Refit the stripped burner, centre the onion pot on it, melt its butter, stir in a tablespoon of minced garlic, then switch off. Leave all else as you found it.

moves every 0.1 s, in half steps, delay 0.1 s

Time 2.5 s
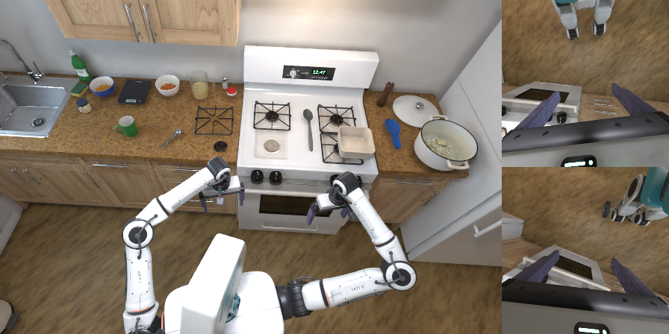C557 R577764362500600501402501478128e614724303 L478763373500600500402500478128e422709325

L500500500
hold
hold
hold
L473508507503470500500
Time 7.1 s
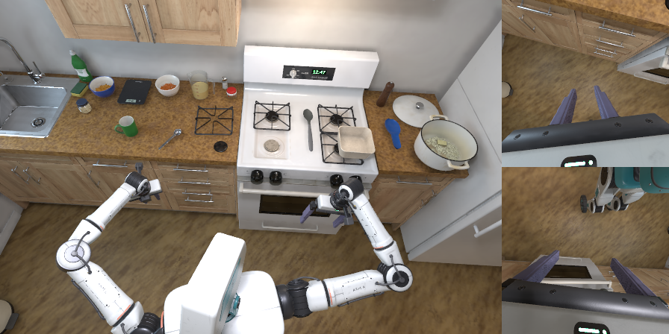C557 R571776362479598498402479506128e619742305 L396793394491597524593500536044e375719309

R435538512487526519500e495572541
R424536517484528519500e485570552
R413534523480530517500e474566563
R403528529479532515500e465556569
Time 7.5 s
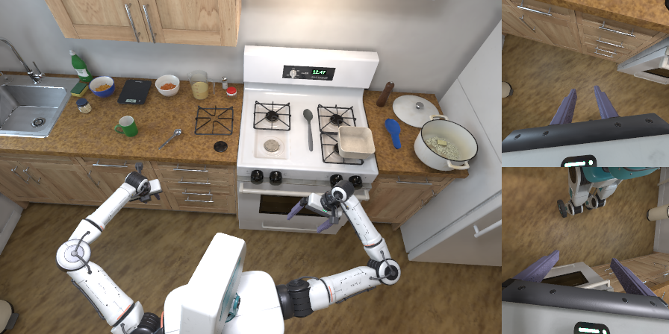C557 R557784365464593493410467528128e617757314 L396793394491597524593500536044e375719309

R398526533478536511500e460548568
R397522534476540507500
R393520536475544506500
R390520539475546503500
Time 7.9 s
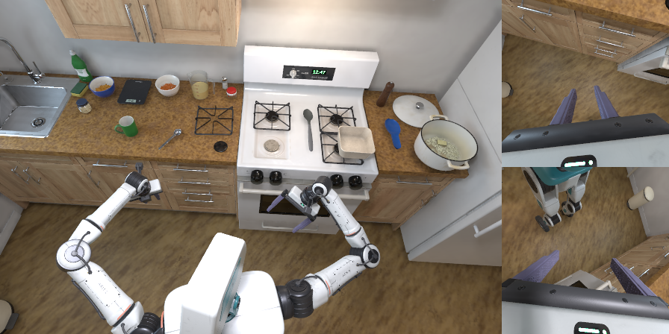C557 R534790372454588488425468557128e608769331 L396793394491597524593500536044e375719309

R388518535474546499500e436520565
R384516531474546499500e432512560
R381512526476546497500e424508559
R378510518478546493500e422500556
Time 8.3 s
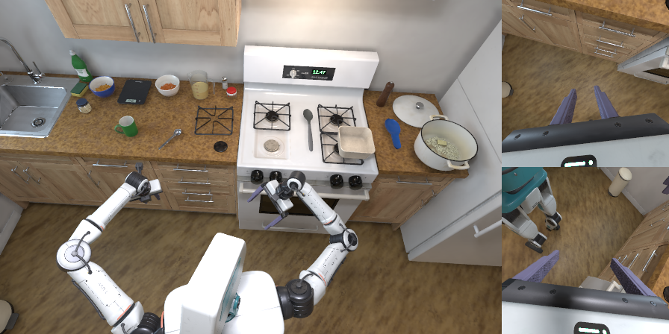C557 R509794380450585488449482584128e593774346 L396793394491597524593500536044e375719309

R378508511480544492500e419490552
R379506505483544493500e419488545
R381504498487542492500e416482540
R385504493490542493500e414478534
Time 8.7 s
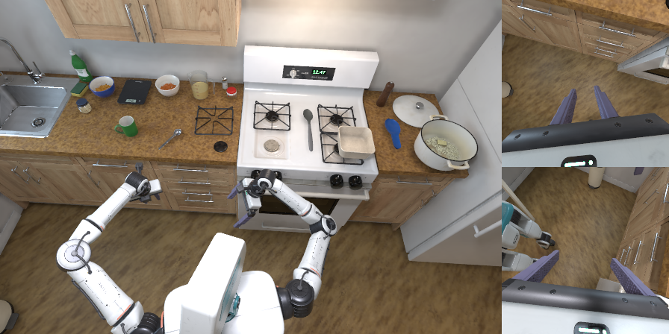C557 R482796383451587490480500598128e574773358 L396794394491597524593500536044e375719309

R390502487493540493500e414478527
R395502484495538493500e416474520
R401502482497538495500e420468515
R410502480500536497500e425470509
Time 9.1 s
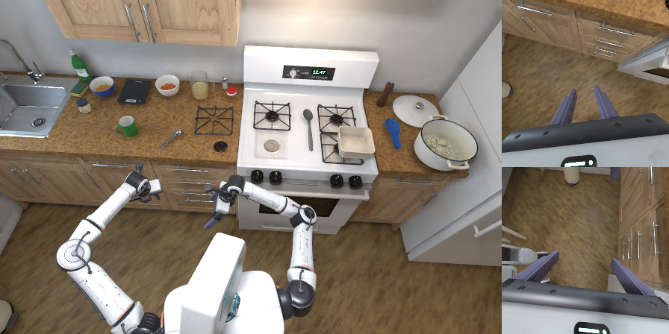C557 R457797380456590499510506599128e554767365 L396793394491597524593500536044e375719309

R418502477503534498500e429470504
R423500478503532500500e434464500
R431500478504528502500e436468496
R439500480507524503500e444470493
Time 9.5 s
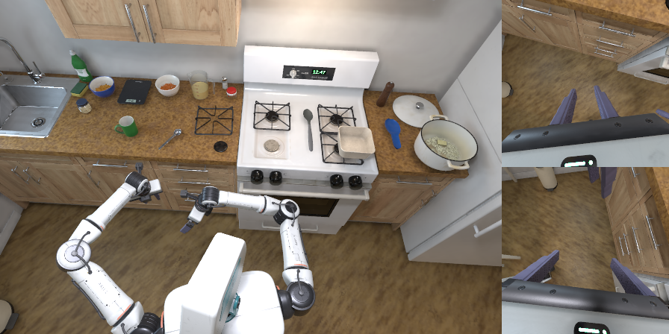C557 R438797375459591511536505593128e537759366 L396794394491597524593500536044e375719309

R446500479507522503500e450474491
R453500482505520504500e454480491
R458502483505518504500e460480489
R466500487506514505500e466480490
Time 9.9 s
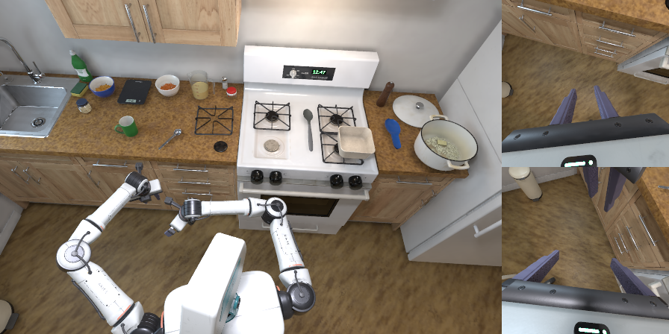C557 R425797371461589522551501586128e525753364 L396793394491597524593500536044e375719309

R473500490503510505500e474486491
R479500491503508505500e484488494
R485502493502506503500
R492500496
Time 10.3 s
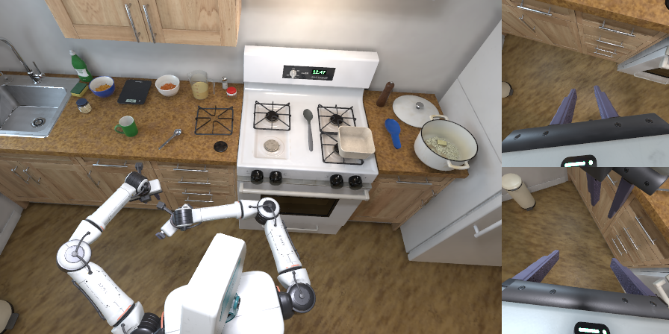C557 R419797368460587529559500581128e519750362 L396793394491597524593500536044e375719309

hold
hold
hold
B502500499
B508500494
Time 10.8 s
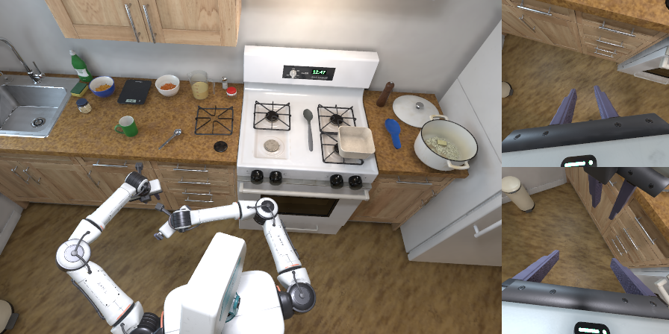C557 R418797368460587530560500580128e518749362 L396794394491597524593500536044e375719309

R500502500 B518500487
R500502503500502500500 B530499479
R501504504 L501504504 B540499472
B549499465
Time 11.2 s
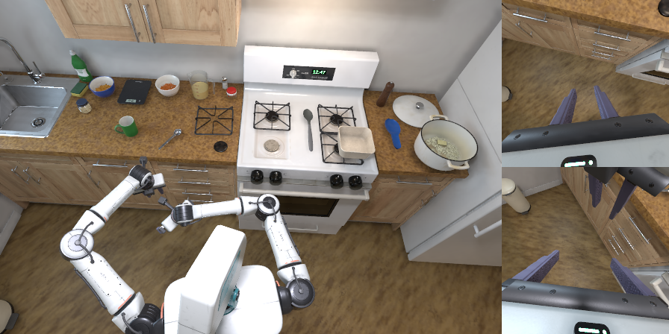C557 R419797374461587531563500578128e520749368 L398793402492597525594500533044e375719320

L502502503 B555498460
R501500502 B560497457
B563497455
B565498454
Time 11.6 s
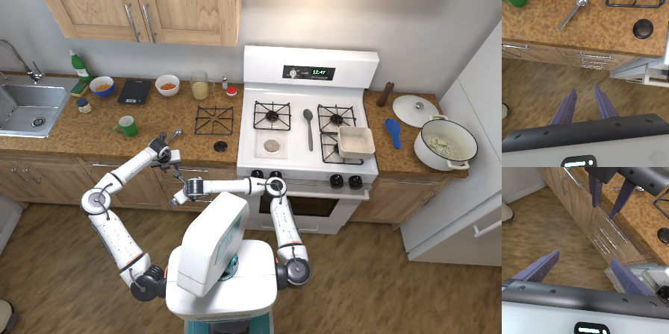C557 R430798408466587536573500569128e528749387 L413794438495597525598500521044e379719357

L500500500500502500500 B564498454
B562497456
B557497459
B551498463
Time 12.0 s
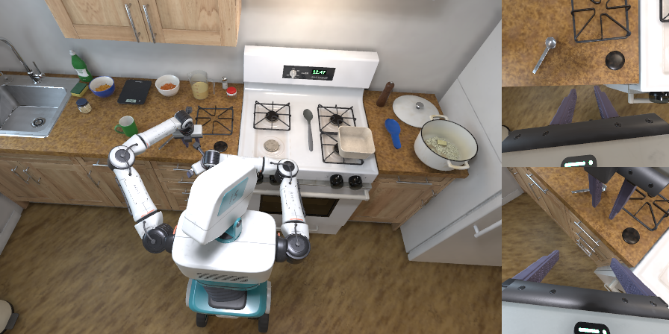C557 R447798444471587540582500558128e541749408 L434794476499597526600500506044e389719400

B543499469
B535499475
L498498497 B525499482
R498498497 L498498497 B514500490
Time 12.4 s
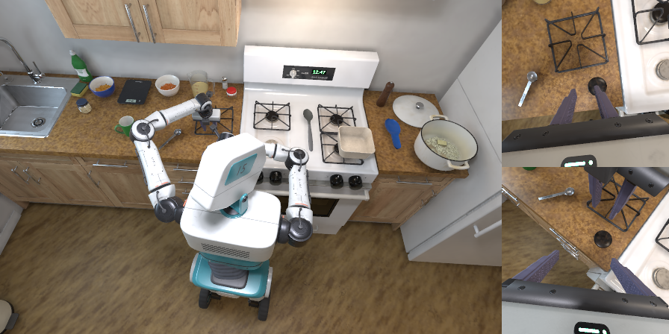C557 R461798465475587543586501550128e552749422 L451794498501597525600500497044e400719429

B506500498
B512500504
R500500500 B528501509
B543501512
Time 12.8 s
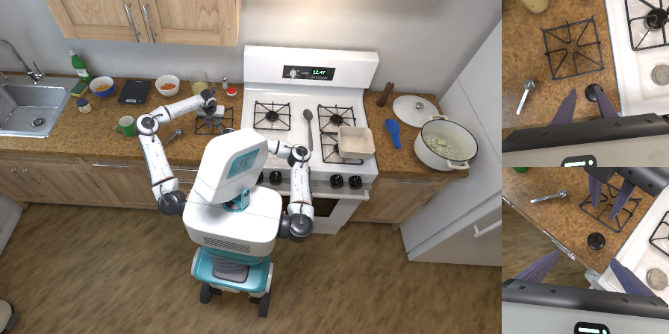C557 R464797471476586544587500548128e554749427 L455793505502597526600500495044e402719436

B551501514
B552500515
B546500514
B535500510
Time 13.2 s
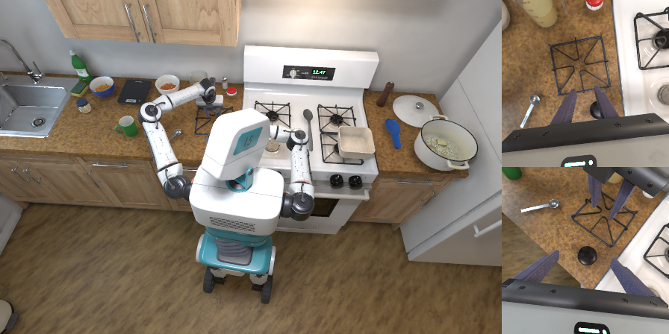C557 R463798489474587543586500551128e554749450 L453794522501597526600500498044e401719452

B519501505
hold
hold
hold
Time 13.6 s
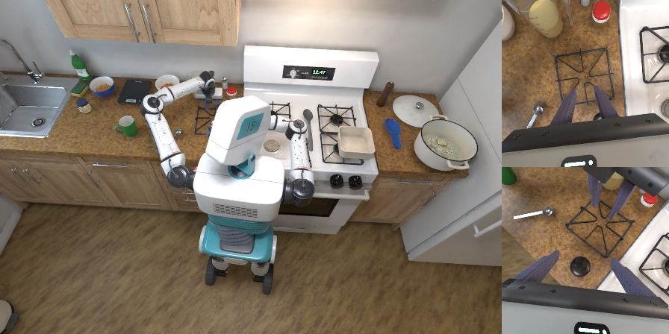C557 R462798502473587542584501554128e554749461 L450794535500597525600500501044e401719461

hold
hold
L498500501500498500500
hold
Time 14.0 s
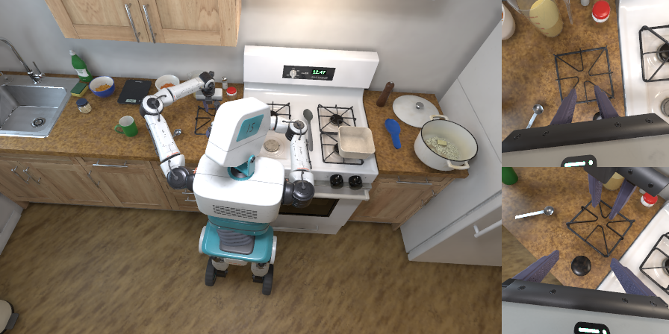C557 R462798501473587542584500554128e554749461 L450794533500597526600500501044e401719460

L500500500
hold
hold
R499536496500500500488 L497538500500500500490
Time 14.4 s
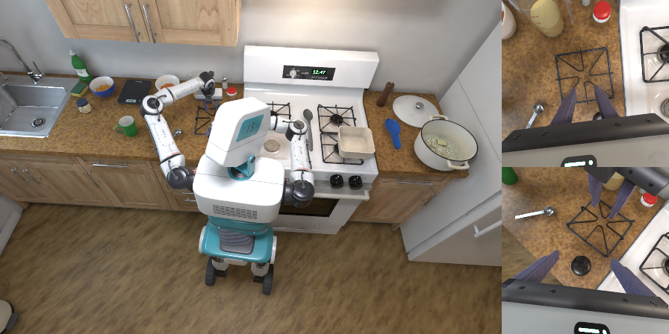C557 R462798501473587542584500554128e554749461 L450794534500597526600500502044e401719460

R498572494500500500476 L497578500500500500480
R497586495 L496596501
R498582494500500500468 L496590501500500500478e492546516
R500574493 L496576498e490546514
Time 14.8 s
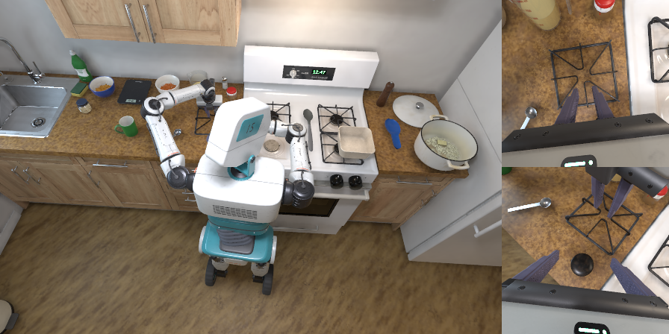C557 R461810500473587542584500554128e554756461 L450807534500597526600500502025e400724463

R499564496 L497560500
R499548498 L500548500
R499532498 L500542500
R502518499 L500526500e495524503
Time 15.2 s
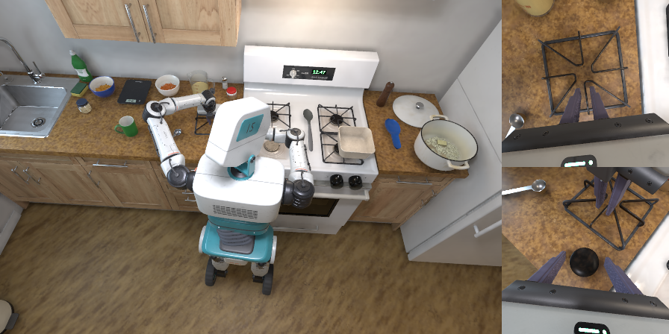C557 R461823499473587542584500554096e554763460 L449821533500597525600500502022e400732465

R500508500 L500512500e491522501
hold
R500500500
hold
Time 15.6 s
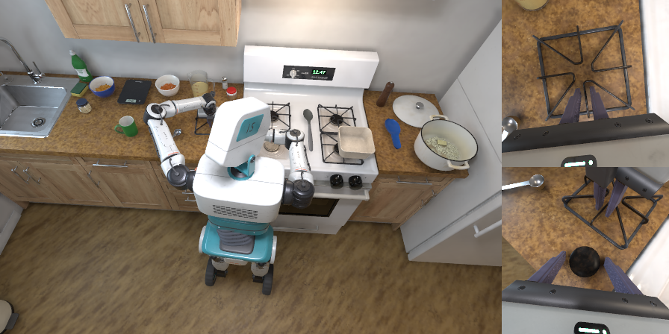C557 R461827499473587542584500554096e554765460 L449826533500597526600500502022e399736466

R500500500500500500460 L500500500500500500478
R500500500500500500460
R500500500500500500460
hold
hold
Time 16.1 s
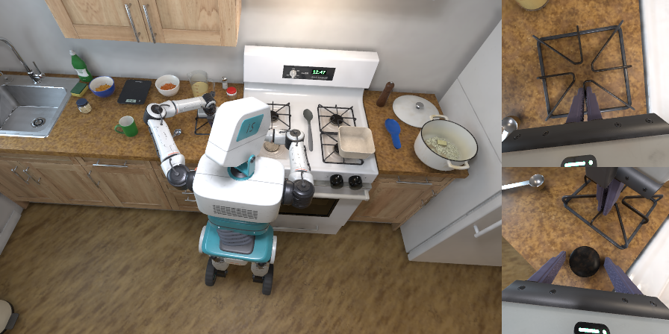C557 R461827499473587542584500554096e554765460 L449826533500597526600500502007e399736466

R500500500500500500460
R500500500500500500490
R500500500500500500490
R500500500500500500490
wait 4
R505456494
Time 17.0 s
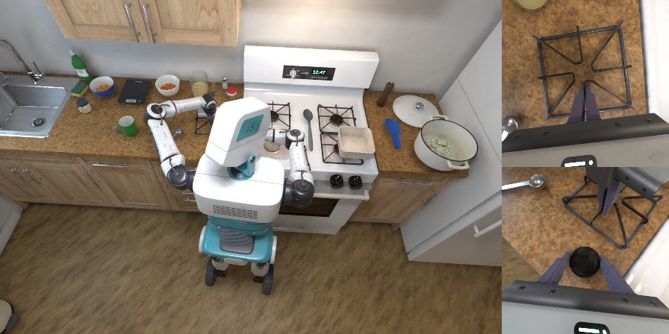C557 R461827499473587542584500554076e554765460 L449826533500597526600500502004e399736466

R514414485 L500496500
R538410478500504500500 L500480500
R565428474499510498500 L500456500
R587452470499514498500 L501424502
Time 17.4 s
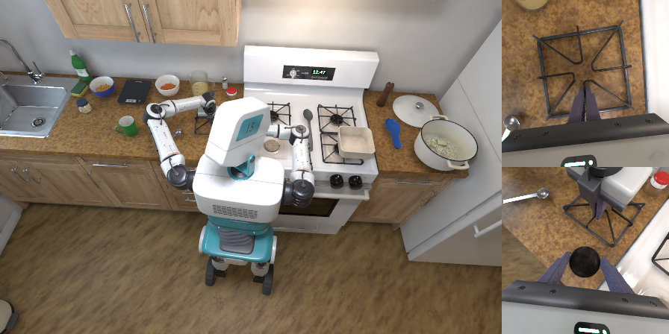C557 R467811495474586543586500552076e558758461 L449823533500597525600500502004e399735466

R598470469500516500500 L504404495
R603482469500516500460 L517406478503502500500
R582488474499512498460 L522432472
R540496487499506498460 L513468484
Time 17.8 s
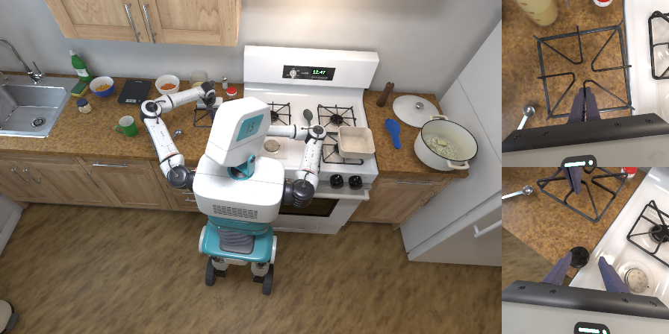C557 R488805488478586546591500542066e576754458 L451805530500597525600500501004e397728463

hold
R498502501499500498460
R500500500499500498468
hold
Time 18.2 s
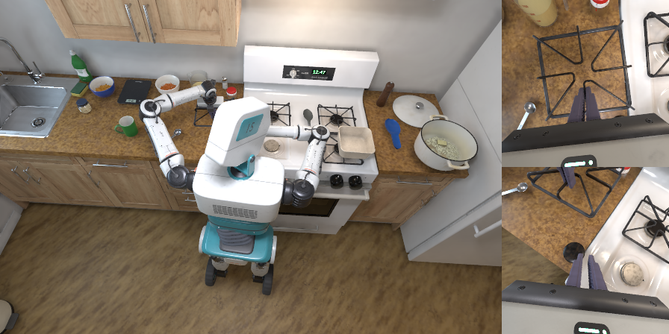C557 R491804488480587546591500541003e579753456 L452803529500597525600500501004e397726462

hold
R487508502493480490521
R476516505486458483540
R472518505483452480540
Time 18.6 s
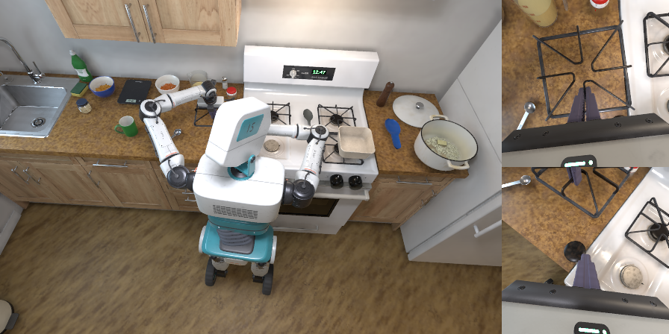C557 R489806488480589540586497550000e578753457 L452803529500597525600500501004e397726462

R473518504483452480540
R475518503486450480540
R476518505486450480540
R476516505483452480540
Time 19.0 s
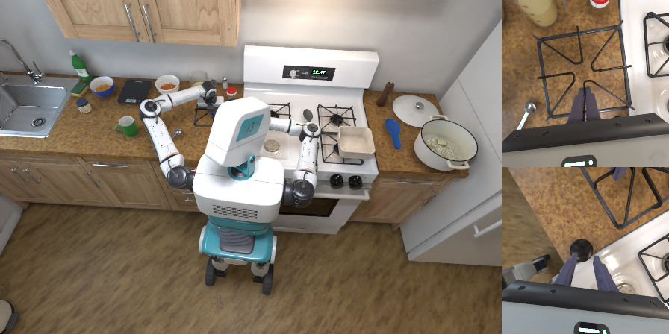C557 R483810489483596521561493579050e569752459 L452803529500597525600500501004e397726462

R479518505483452480538
R482526506487456482500
R483534504490464485500
R490546503494480492497
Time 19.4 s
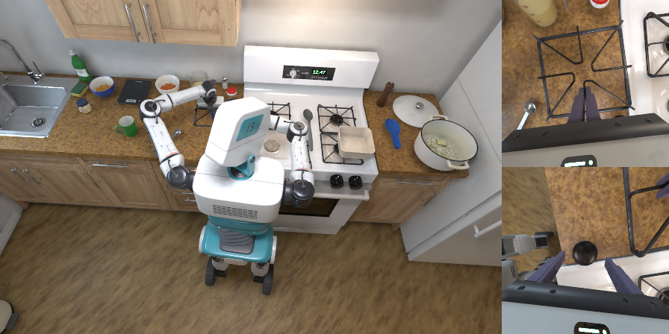C557 R479814490492599506533497594099e555752461 L452803529500597525600500501004e397726462

R496556501
R500548500
R501534502
R501518502
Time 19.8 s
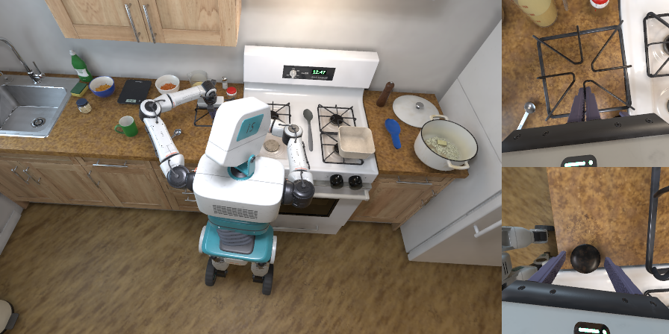C557 R478826491495600503524499597096e550757461 L452803529500597525600500501004e397726462

R500508500501500502460
R500502500500500500460
R500502500502500499460
R500502500500500500490
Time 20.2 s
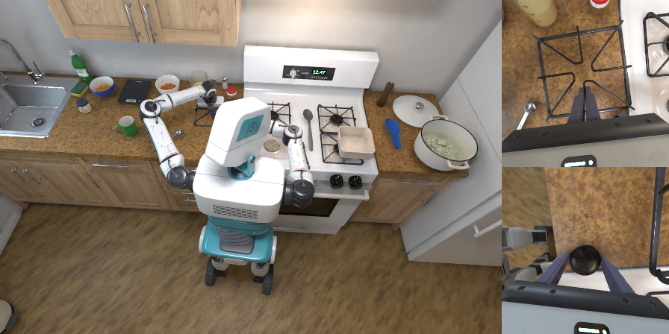C557 R478827491495600503524498597078e551758461 L452803529500597525600500501004e397726462

R500502500500500500490
R500502500500500500490
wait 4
R500502500500500500510
R500502500500500500507
hold
hold
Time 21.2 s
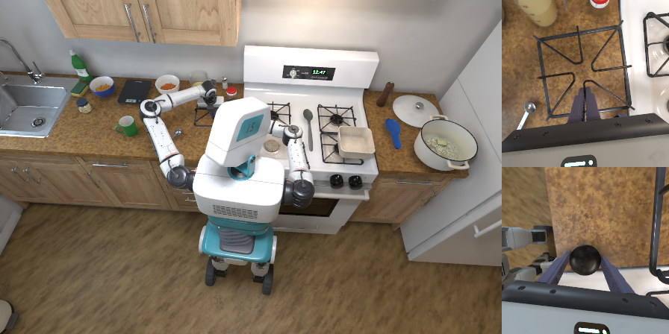C557 R478827491495600503524498597078e551758461 L452803529500597525600500501004e397726462

hold
hold
R499500498
R499504498
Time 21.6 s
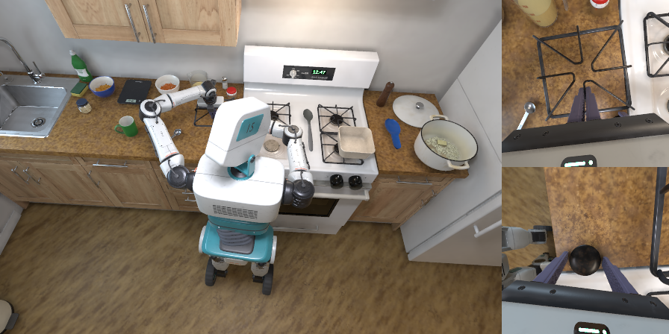C557 R478827491495600503524498597085e551758461 L452803529500597525600500501004e397726462

R500504500500500500460
R500502500500500500460
R500500500500500500490
R500500500500500500490
R500500500500500500490
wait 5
R507480500
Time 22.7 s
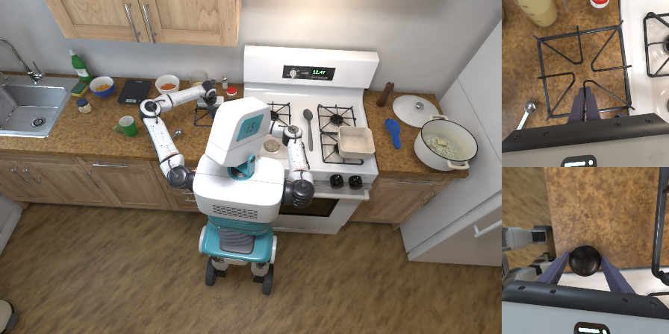C557 R477828491495600503524498597079e550759461 L452803529500597525600500501004e397726462

R517460500
R535448497500502500500
R551448493500508500500
R569464490501526502500
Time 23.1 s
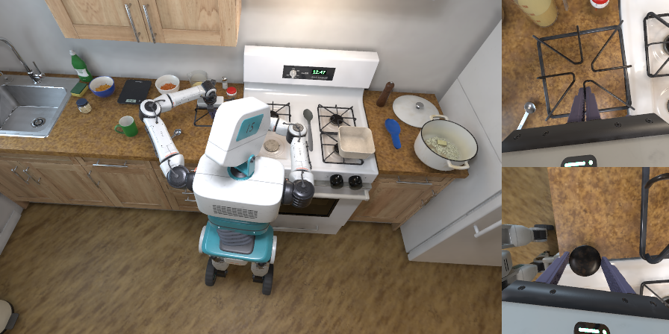C557 R483819491495600504526498597079e555755461 L452803529500597525600500501004e397726462

R583482485501546504500
R592492484501554504500
R593496483501556502500
R593498483501556502500
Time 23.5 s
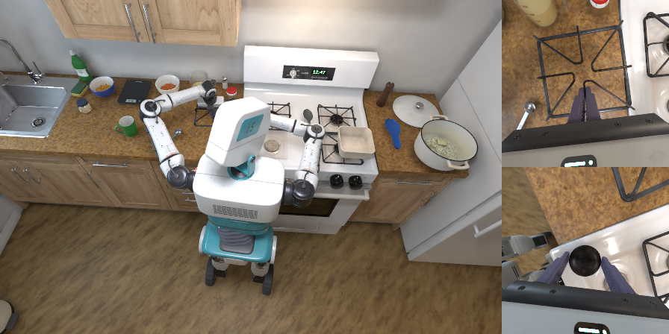C557 R499816488494600507553497585079e574753458 L452803529500597525600500501004e397727462

R596498483500556503500
R596498483500556503500
R595498482502556503500
R593498483502554503500
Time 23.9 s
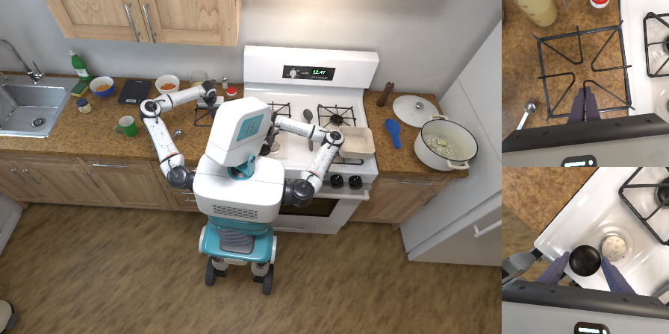C557 R523815484495599511587499550079e594753450 L452803529500597525600500501004e397727462

R587498485501550502500
R555498491500532500500
hold
hold
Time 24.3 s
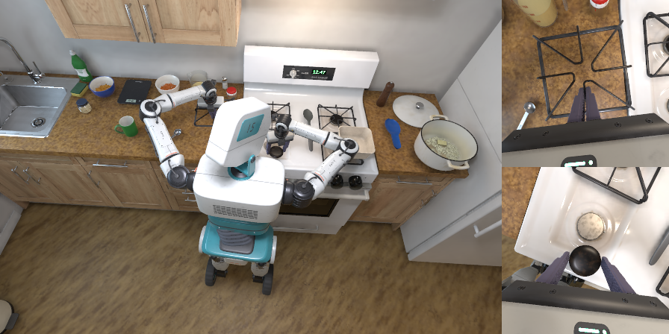C557 R538815481497599514598500522079e607754439 L452803529500597525600500501004e397726462

hold
R491500543500480500500
R483504586500460500500
R476510598500456500500
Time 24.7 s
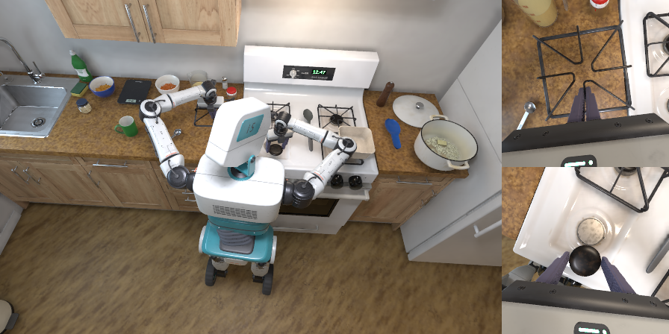C557 R537815488496599513595500532079e606754441 L452803529500597525600500501004e397726462

R478516587503458500500
R487534554503474500500
R496548522
R500544507
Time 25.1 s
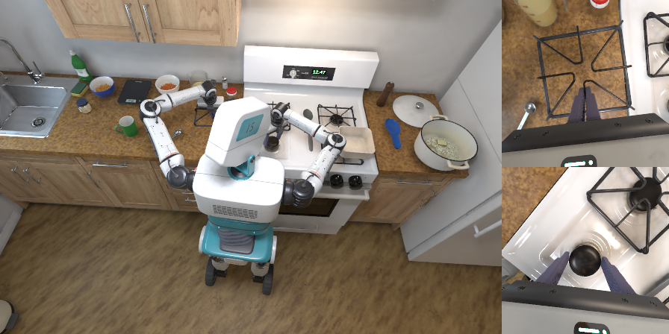C557 R533821503493599511584500554079e596756448 L452803529500597525600500501004e397726462

R500528503
R499514498
R499508498500500500518
hold
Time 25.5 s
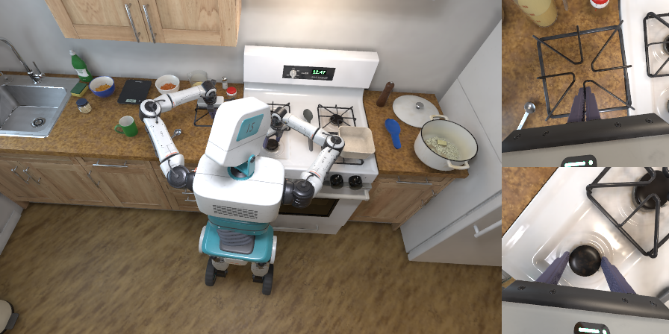C557 R533827503493599512584500554079e596760448 L452803529500597525600500501004e397726462

hold
hold
hold
hold
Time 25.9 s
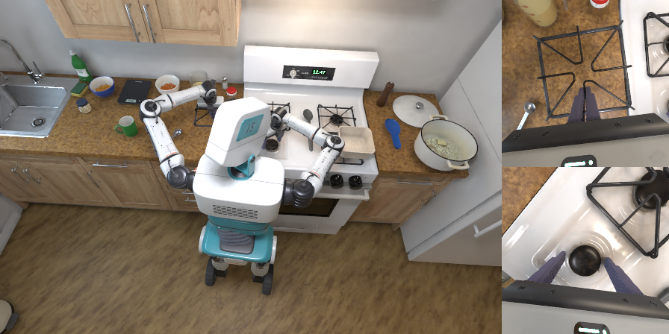C557 R533827503493599512584500554097e596760448 L452803529500597525600500501004e397726462

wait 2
R502458499
R502416499
R505402497
R513408494498500501495
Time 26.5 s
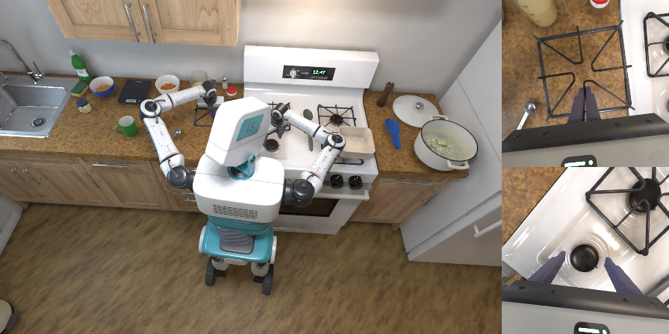C557 R533818503493599512584500554097e596756448 L452803529500597525600500501004e397726462

R526420489498510501500
R539434482497524500487 L507496495
R551446476494538499500 L539496479
R560456474493548500491e532474472 L575496464
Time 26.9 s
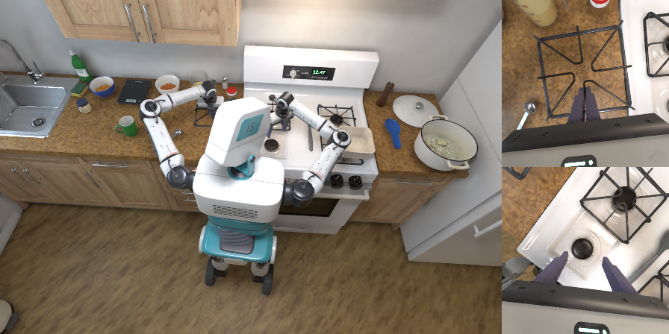C557 R538800501493599512589500546084e599748446 L452803529500597525600500501004e397726462

R568464471494552502500e537480466 L592498457503504500500
R574470467493552500491e539486462 L592498457
R576470466494552499500e540484457 L590498458
R576468468494552499491e538486456 L590496458
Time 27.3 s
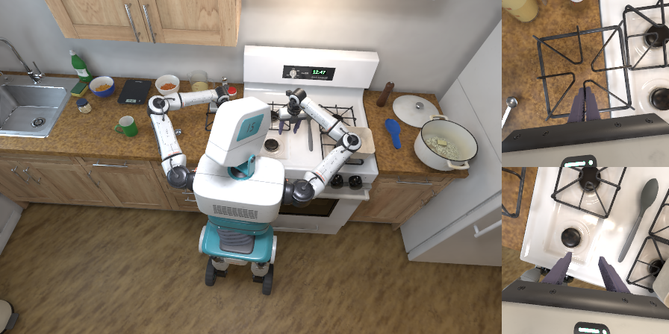C557 R553792494497600509600503509066e608744438 L471803520500597526600501500004e407723465

R577468467493552500500 L591498455500502500500
R576470466493552500492 L591498455502504499500
R574470467493552500500e530478452 L590498458
R574468467493552500491e525472453 L590498458502502499500
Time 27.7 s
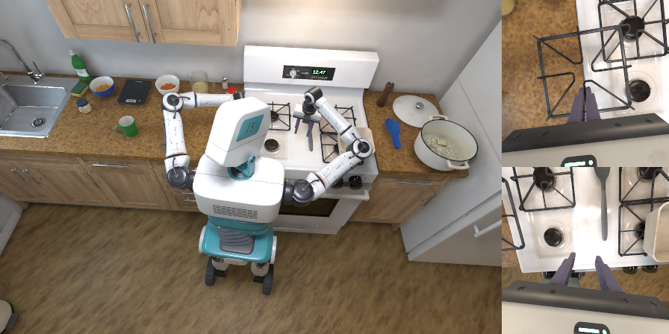C557 R568785488499600506596503474049e616741428 L488803511500597525600501499004e422721469

R576468466493552500500e522472452 L590498458
R570472467494548499500e520484456 L590498458502504499500
R542482480496530498500e510490476 L591498455
R513494494e503498493 L589500456
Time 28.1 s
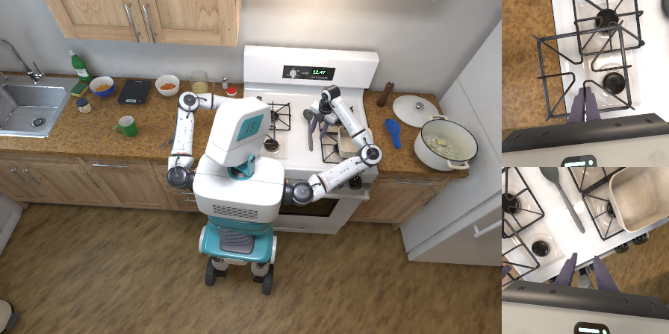C557 R587778480499600501575501434040e621736417 L511803500500597525600500497004e439720469

L583512461502502499500
L573526465
R500500500500500500500 L550544477
L523558491
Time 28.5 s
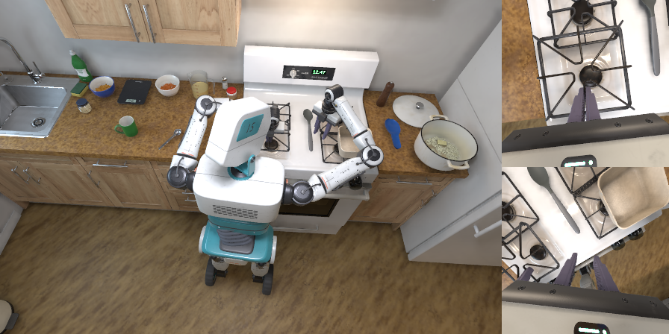C557 R588777479500600500573500431040e621736416 L530807491501597525600500496004e457723467

L506562498
L500556500
L500542500
L500526500
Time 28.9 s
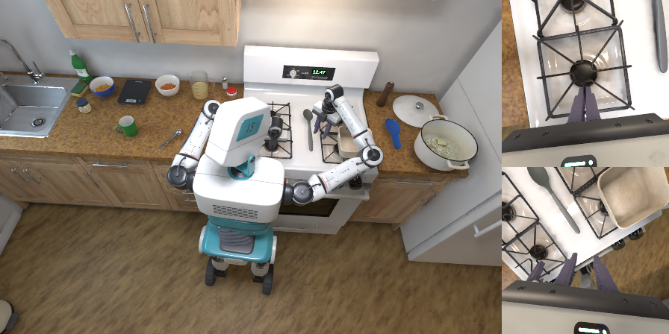C557 R588777479500600500572500431040e621736416 L533820490501597525600500496004e461730468

L500514500e506502498
L500508500500500500522e506500498
Le502498499
hold
